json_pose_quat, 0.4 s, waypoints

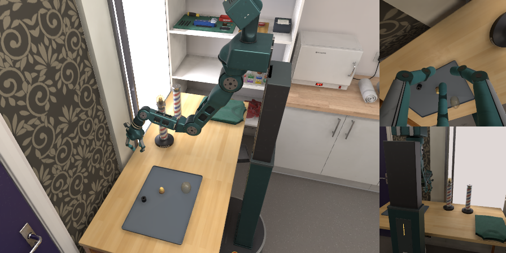R 563 75 184, -3 0 -100, -85 -52 2, 36, tips 0 -26 153, 23 13 152, -23 13 152. Base. Camera -56 1059 1271, 23 -73 -64, -96 -29 -1
{"arm": {"position": [0.563, 0.075, 0.184], "rotation": [0.006, 0.873, -0.488, -0.014], "gripper": 0.036, "thumb": [0.000, -0.026, 0.153], "index": [0.023, 0.013, 0.152], "middle": [-0.023, 0.013, 0.152]}, "base": [0.000, 0.000, 0.000]}

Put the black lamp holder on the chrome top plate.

{"arm": {"position": [0.506, 0.193, 0.107], "rotation": [0.011, 0.908, -0.418, -0.013], "index": [0.023, 0.014, 0.152]}}
